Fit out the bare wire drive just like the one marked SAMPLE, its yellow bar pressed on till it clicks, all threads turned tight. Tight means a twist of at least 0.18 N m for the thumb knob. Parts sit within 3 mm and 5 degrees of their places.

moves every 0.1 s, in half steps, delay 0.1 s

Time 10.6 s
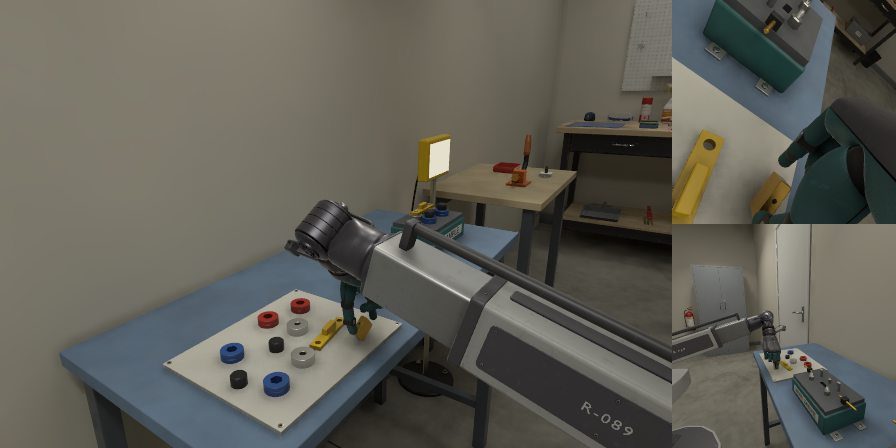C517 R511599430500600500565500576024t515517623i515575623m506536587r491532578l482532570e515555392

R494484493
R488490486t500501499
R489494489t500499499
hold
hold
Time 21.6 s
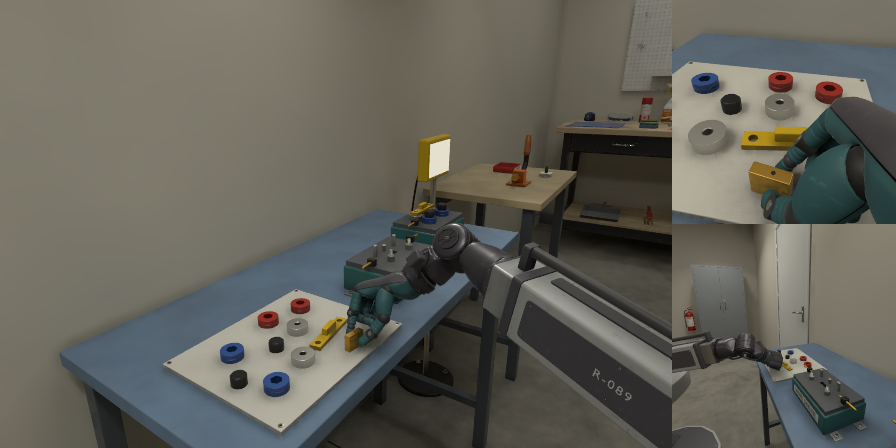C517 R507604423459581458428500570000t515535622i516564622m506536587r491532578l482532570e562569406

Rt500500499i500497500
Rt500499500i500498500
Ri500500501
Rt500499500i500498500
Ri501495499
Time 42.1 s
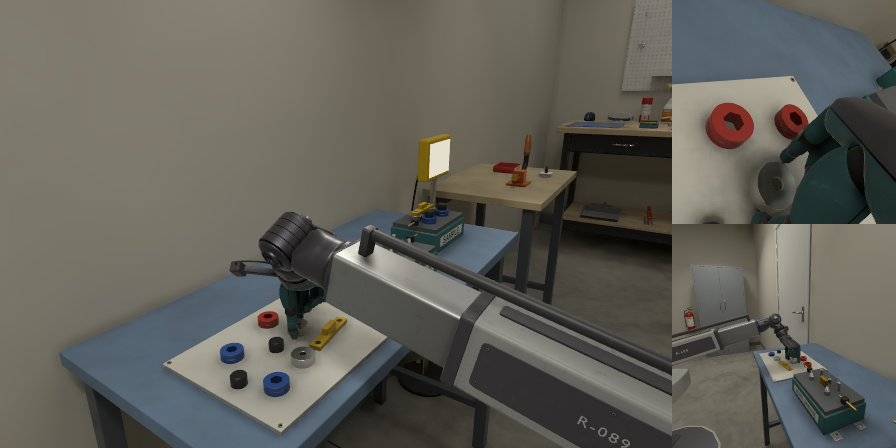C517 R480604436500600500508500600028t516515622i515580623m506536587r492531579l482532570e502559394

R501500503
hold
Rt500502500i500503500
Rt500505500i499500500
Ri500499500
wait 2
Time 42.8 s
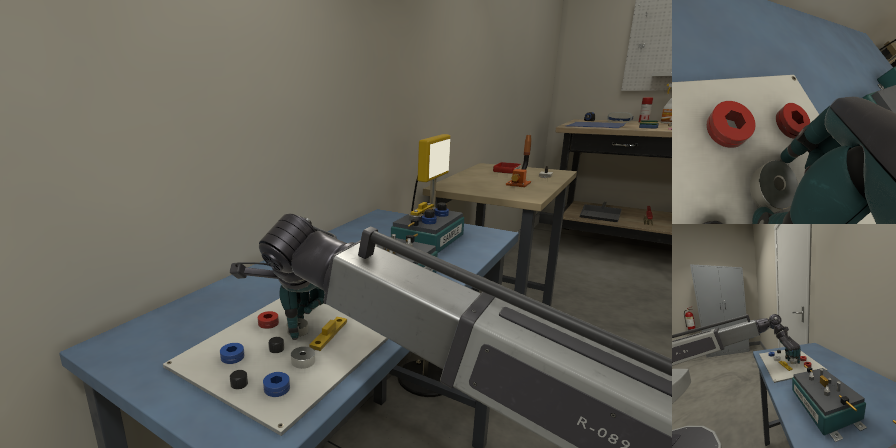C517 R480605436500600500508500600024t516520622i515580623m506536587r492531579l482532570e502559394

Ri500499500
Rt499495500
hold
Ri500499500
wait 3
Rt500505499m500500499r500500499
Rt501513498i501492500m500499497r500499496l501500498
Rt500503500i499501500m500499500r500500499l500500501
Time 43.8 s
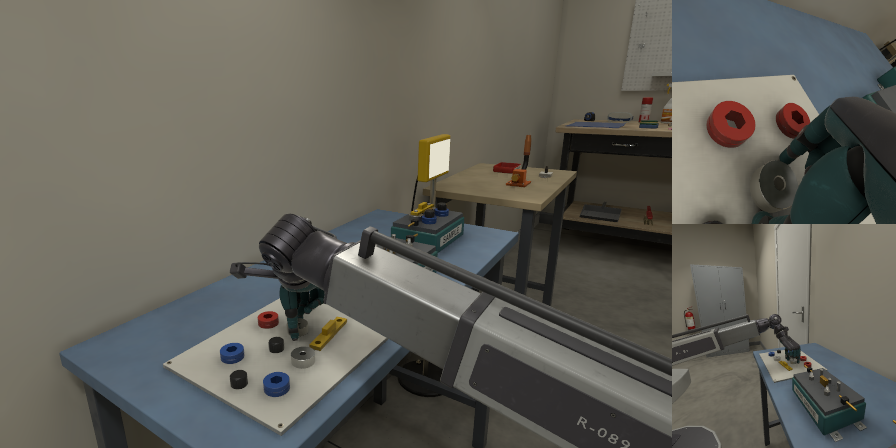C517 R480605436500600500508500600025t515517622i515578623m506536587r492531578l482532570e502559394

Rt500501501i499501500m500500501
Rt500501500i500490499l500500502
Rt501512497i502478497m500499497r500499497l501500498
Rt502522494i504470494m500498496r500499496l502499496
Rt502525492i503473493m500498496r500499496
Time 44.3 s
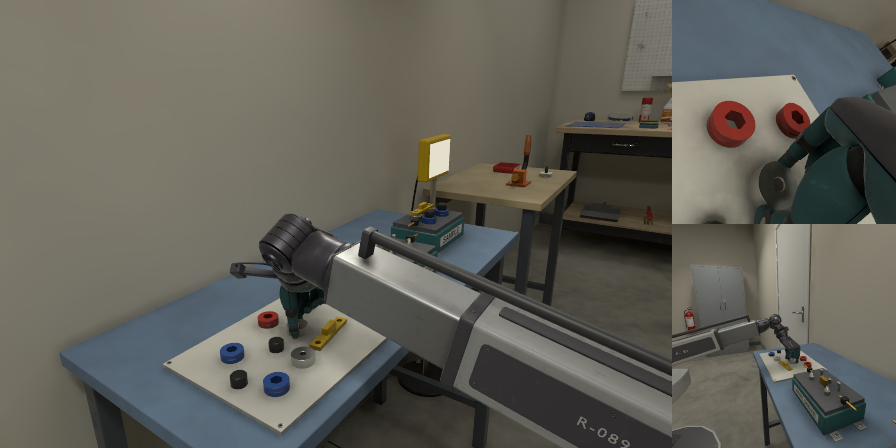C517 R480605436500600500508500600017t515521622i515570623m506535585r492531577l482532569e502559394

R501494503t502526492m500498496r500499496l502499496
R503472503m500498496r500499496l501499496
R506446507500498500500t502525492i504476494m500499496r500499496l501499496
R519434523500492500500m501499496r500499496l501499496
R532432542498486499500m501499496r500499496l501500497
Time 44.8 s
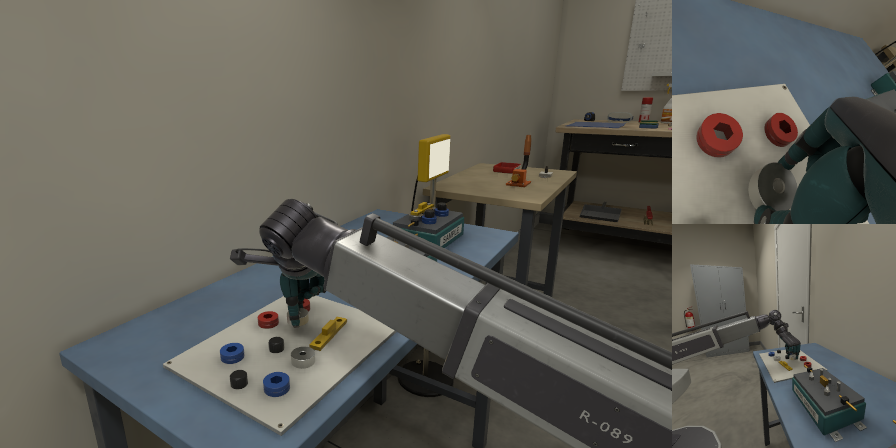C517 R481597437500600500506500600015t515521622i515569623m506533579r492529571l484530562e503554395

R545438558498482499500m500499496r500499496
R554448568500480500500i503475493m500499496r500499496l500501498
R560454575502480501500
R560456575500480500500m500500497r500500496l500501499
R561458578500480500500
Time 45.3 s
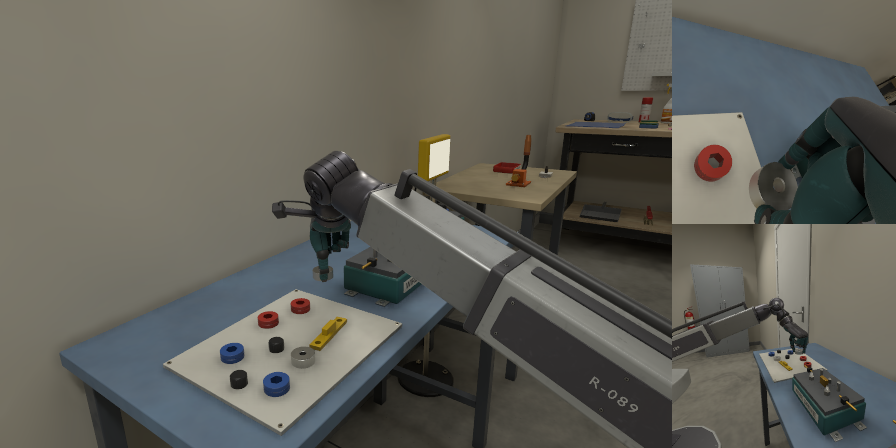C517 R493583454500600500489500599014t515521622i515569623m507532574r492528567l483530558e516542408

R561462578500482500500
R563470578502482501500m500500497r500500497l500500499
R564480581502482501500
R563488578500482500500
R560494575500482500500
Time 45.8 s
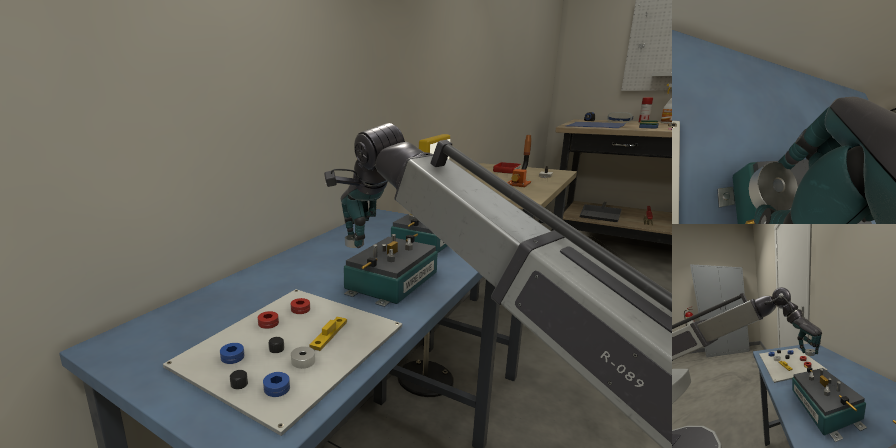C517 R509575475500600500472500596015t515521622i515569623m507532570r492528564l483531556e533534428

R552504563502486501500
R541512552502488501500
R525524532500492500500
R513530516500494500500
R504522506
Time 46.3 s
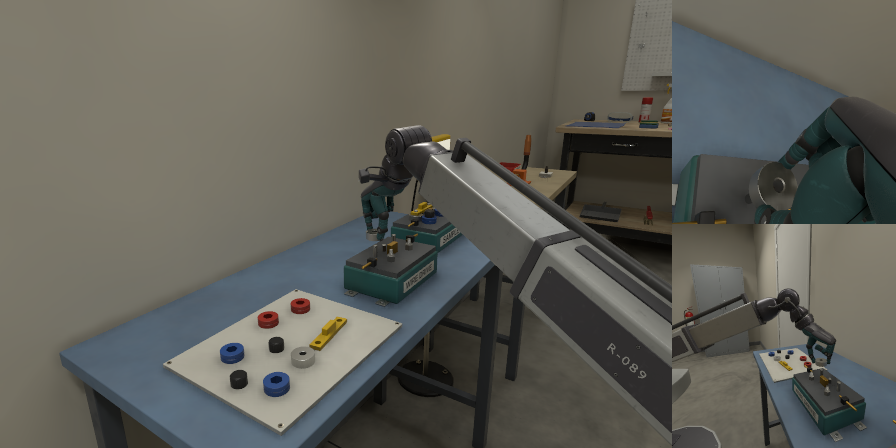C517 R520578488500600500461500592015t515521622i515569623m507532570r492528564l483531556e545535443

hold
R500500500
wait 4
R500500500
hold
hold
hold
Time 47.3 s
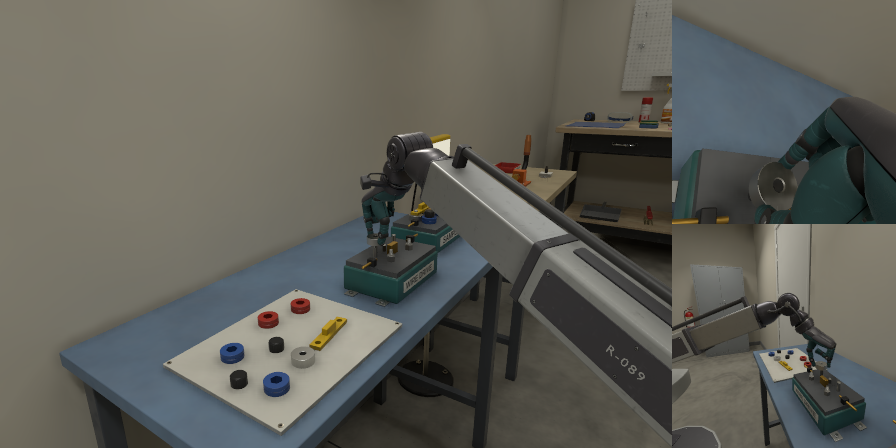C517 R520580488500600500461500592015t515521622i515569623m507532570r492528564l483531556e546538443

R498502504
R498506506
R500508504
R501508503
R502508501
R500508500
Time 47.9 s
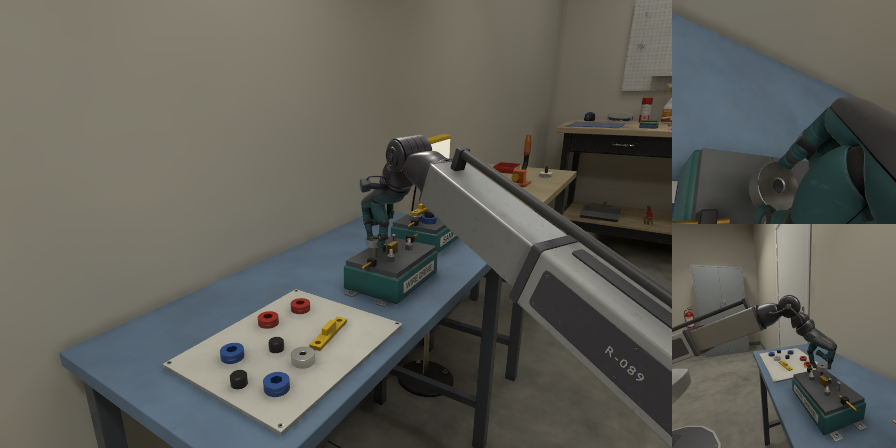C517 R520582489500600500461500592015t515521622i515569623m507532570r492528564l483531556e546539444

R500506500
hold
hold
hold
R502506501
R502514501
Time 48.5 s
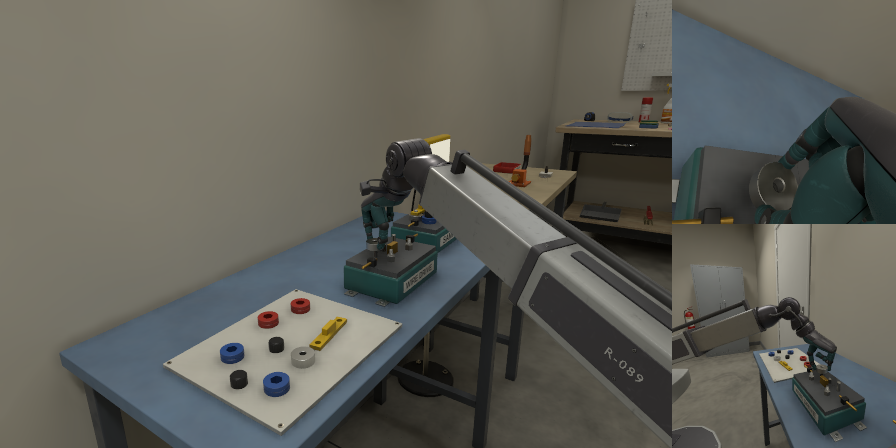C517 R520583489500600500461500592014t515521622i515569623m507532570r492528564l483531556e546541444

R500520500
R499520502
R499516502
R500512500
R500506500
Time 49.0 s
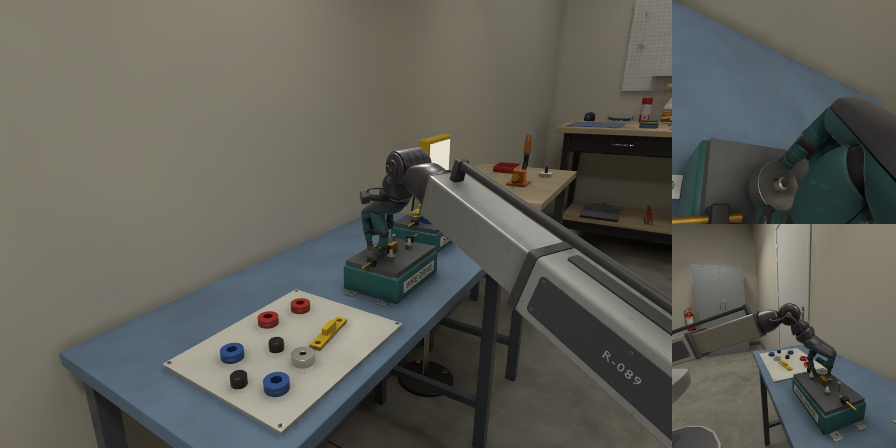C517 R520588489500600500461500592014t515521622i515569623m507532570r492528564l483531556e546545443

hold
hold
Rt501513497i502487498
R502496501t500501500i500501500r500499500
Rt500499500r500500499
Rr500501500
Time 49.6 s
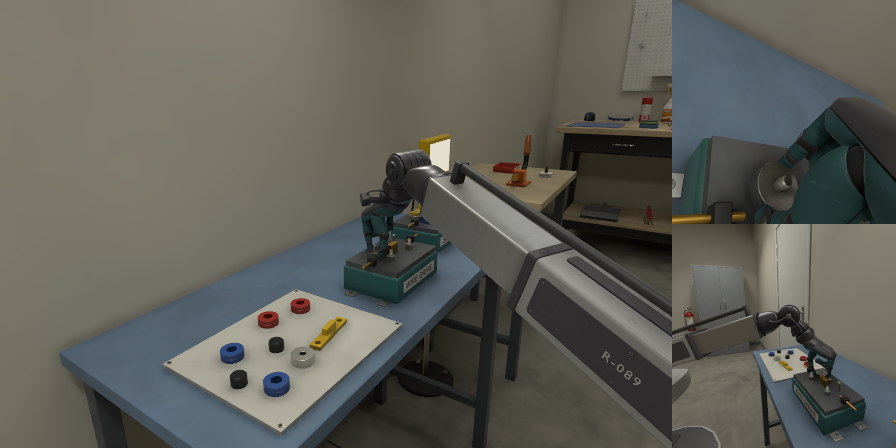C517 R520589489500600500461500592016t515520622i515571623m507532570r492528564l483531556e546545443

Rt500499500i500499500r500501500
R499500502t500499500i500501500
Rt500495500i500505500m500500501l500500501
Rt500495500i500507500m500500503r499500503l500501505
Rt500497500i500505500m499502510r499501509l500500505
R500496500t500502500i500501500m500501507l500501509
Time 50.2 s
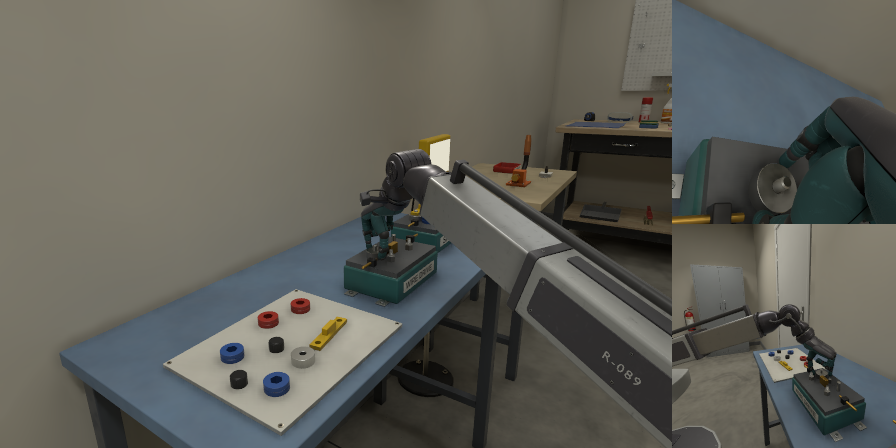C517 R520588489500600500461500592023t515516622i515576623m507532571r492529565l483531557e546545443

R500472500t501500500i500503500m499503511l500500505
R501444498t500499500r500501503l500500506
R493426486m500502507r500501503l500500505
R483424467t500499500r500501503
R472450438m500501503r500501503
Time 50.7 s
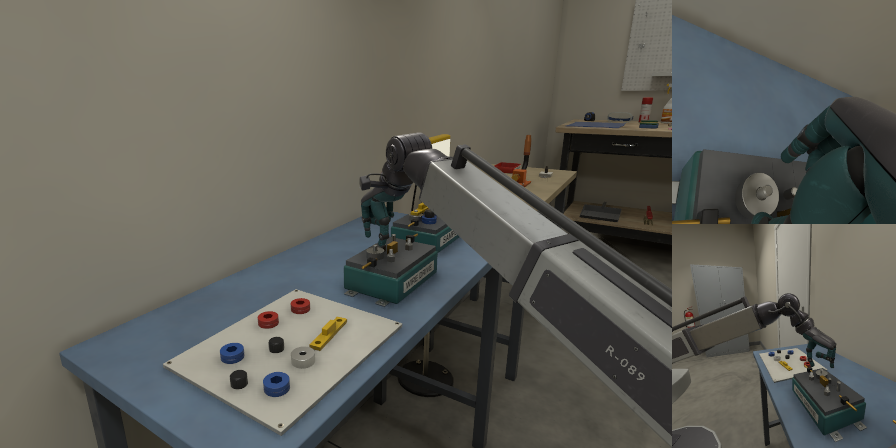C517 R519578487500600500461500592028t515515622i515581623m506535584r492530575l482531567e545536442

R459482416500502500500l500501502
R452502402
R452510402m500501500
R454518403l500501501
R454524403
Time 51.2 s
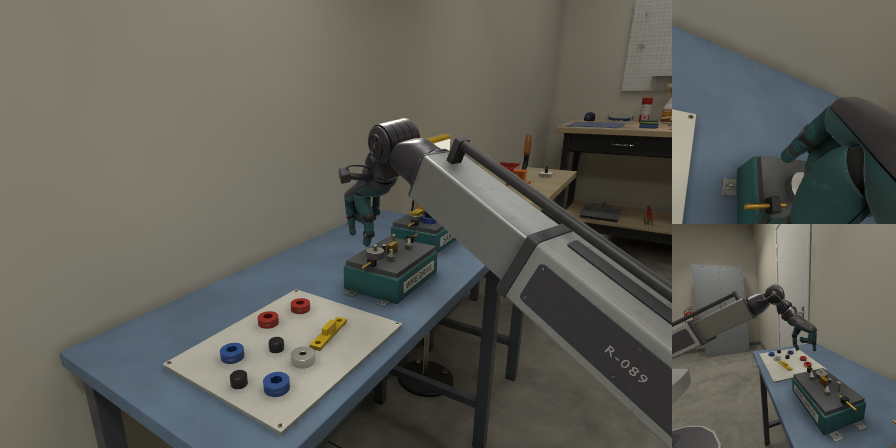C517 R509573466500600501461499592029t515514622i515581623m506536587r492531578l482532570e537532422

R453530404497502501500
R454532407
R454534407
R454534407
R454532407
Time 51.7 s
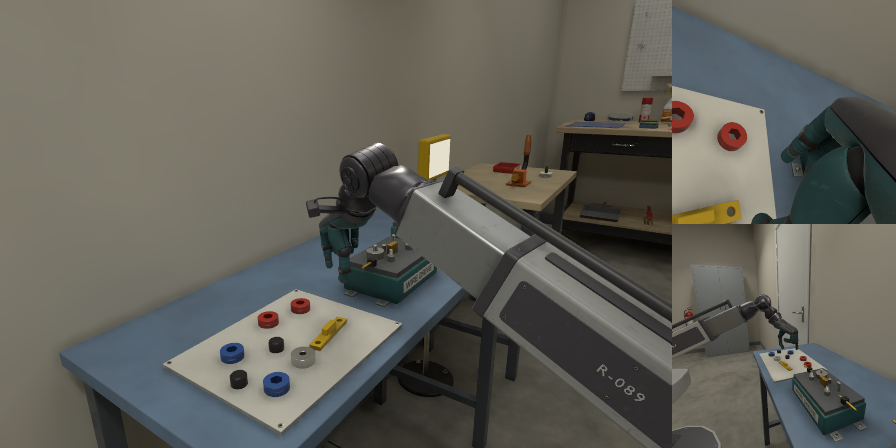C517 R497580440500600500463500593029t515514622i515581623m506536587r492531578l482532570e528540399

R456532408498502499500
R459536416
R464542426
R476548449
R487552473
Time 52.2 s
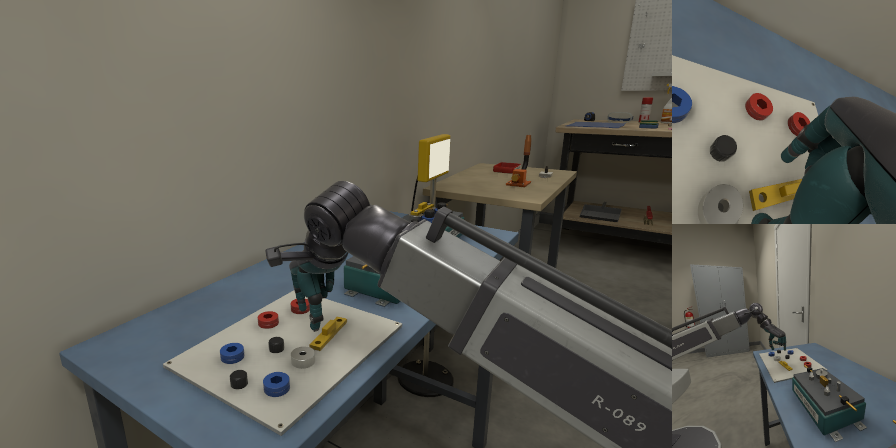C517 R486590416500600500464500593029t515514622i515581623m506536587r492531578l482532570e520548378

R495536491
hold
hold
hold
R501500503
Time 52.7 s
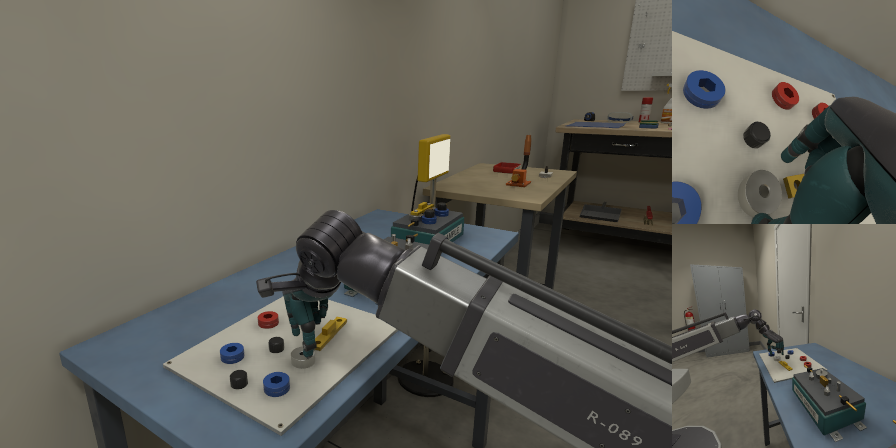C517 R484597412500600500463500593029t515514622i515581623m506536587r492531578l482532570e518554375

hold
hold
R502500505
hold
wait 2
R502516501
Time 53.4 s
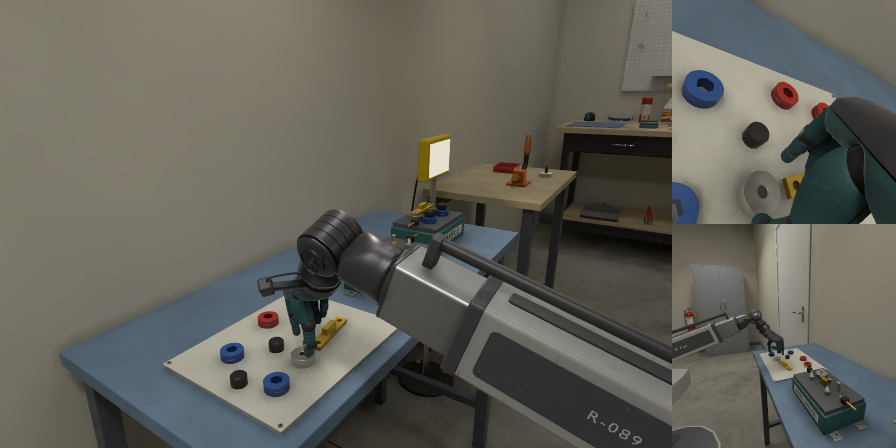C517 R484597412500600500463500593029t515514622i515581623m506536587r492531578l482532570e519554376

R502530501
R501534503
R501528503
R501516503
hold
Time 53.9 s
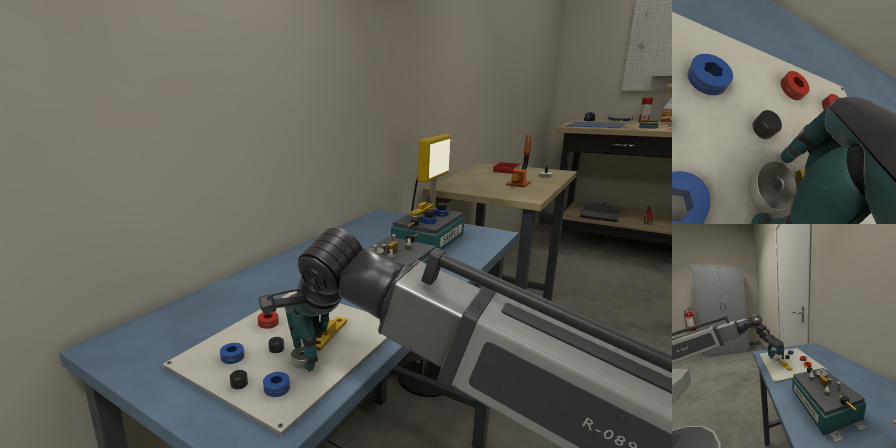C517 R484604412500600500463500593029t515514622i515581623m506536587r492531578l482532570e519559375

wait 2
Rt500503500i500499500
Rt500504500i500497500
Rt500504500
Ri500497500
hold
Ri500498500
Rt500501500i500498500
Rt500502500i500495500
Rt500504500i500493500
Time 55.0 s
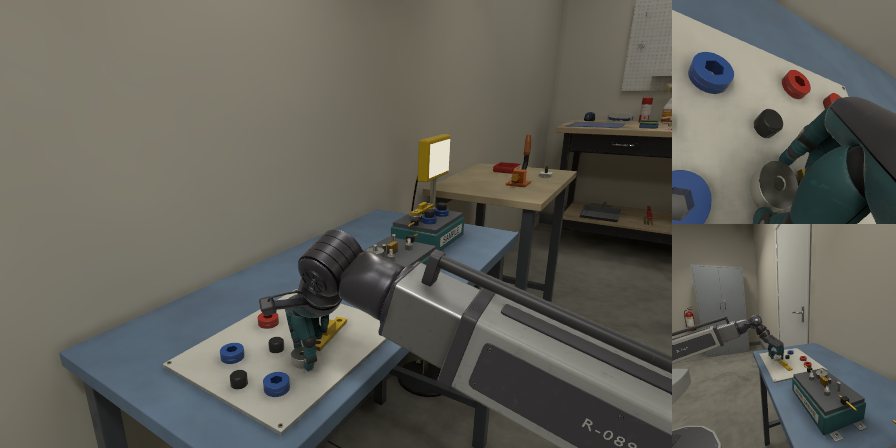C517 R484604412500600500463500593023t515519622i515577623m506536587r492531578l482532570e519560375

Rt500504500i500492500
Rt500504500i500497500
Rt500508498i501489499m500499499r500500498l501500499
Rt502518495i503480496m500498496r500499496l501499496
Rt502525491i504472493
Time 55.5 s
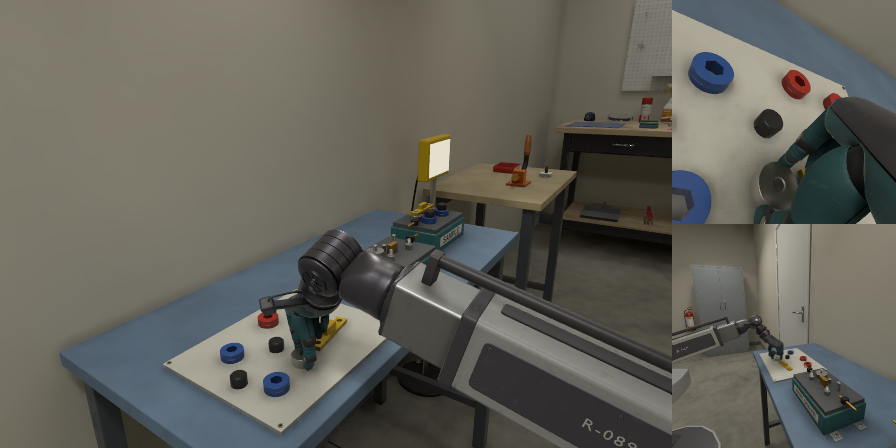C517 R484604412500600500463500593018t515521622i515571623m506536586r492531578l482532570e519560375

R501484503i504474493m500498496r500499496l502499496
R502456505t502527491i504473493m500498496r500499496l502500496
R511438520t502526492i504474493m500498496r500499496l501500496
R523434542m500499496r500499496l501499496
R535442567500498500500m500499496r500499496l500499496
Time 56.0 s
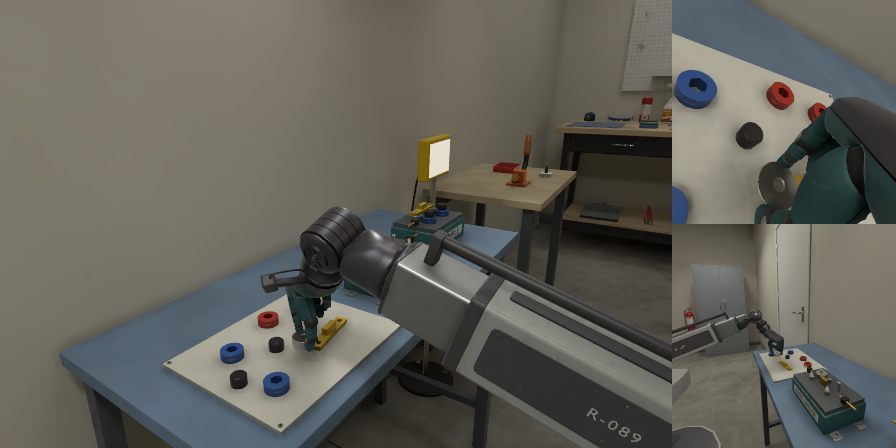C517 R486595415500600500463500593015t515521622i516570623m507533580r492530572l483531563e519554377

R543454583m500499496r500499496l500500496
R547464589m500499496r500499496
R548466592500498500500m500499496r500499496l500500498
R550466593
R550468593502498501500t503527492m500500497r500500497l501500499
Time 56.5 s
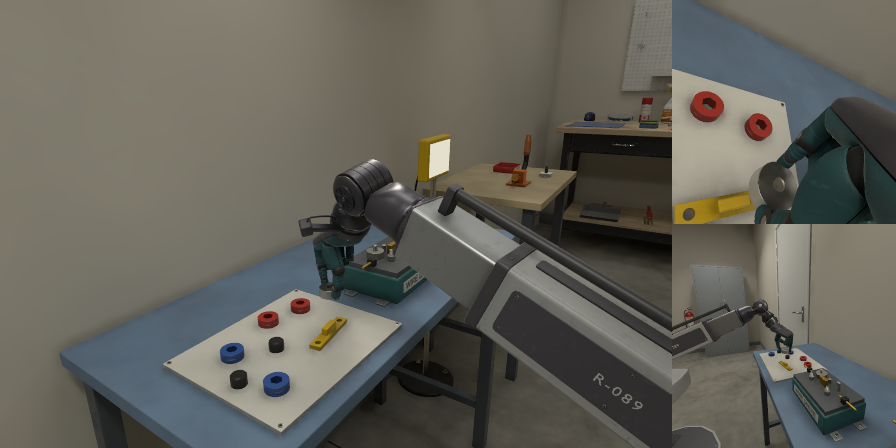C517 R497584437500600499461501592014t515521622i516570623m507532574r492528566l483531558e527543395

R550468593
R549468594
R548472592500498500500t503526492m500501498r499501498
R549480594
R551488595
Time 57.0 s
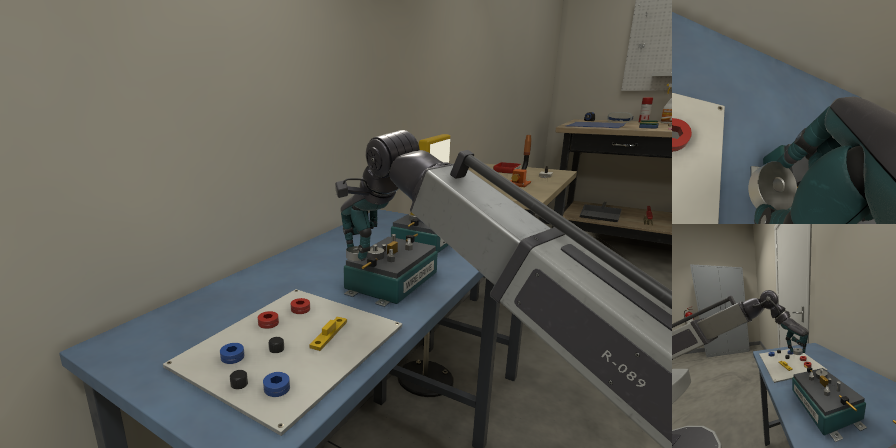C517 R509576461500600499460501592015t515521622i516570623m507532571r492528565l484531556e537536417

R551492595503498499500
R551494595
R551496595
R551496595500500500500
R549496590500498500500
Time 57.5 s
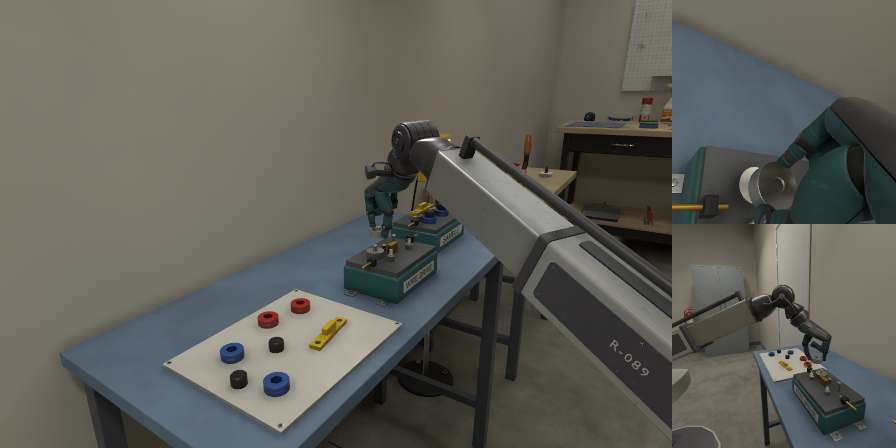C517 R523575487500600500459500591015t515521622i516570623m507533570r492529565l483531556e548533440

R544500581
R538508570
R525518549502500501500
R514530528
R506530511
